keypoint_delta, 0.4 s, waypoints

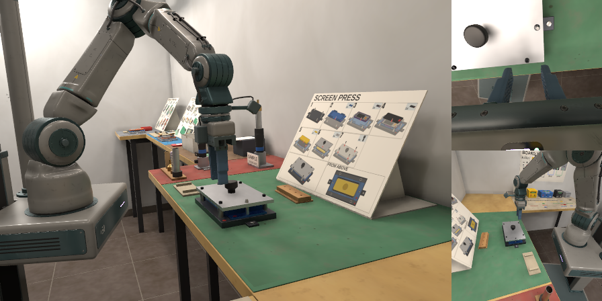R -24 177 770, 0 100 1, 33 0 -94, 40. Base. Camera 283, -1 16 99, 100 6 0

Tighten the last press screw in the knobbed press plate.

R501458500483499491515499508 B500500500
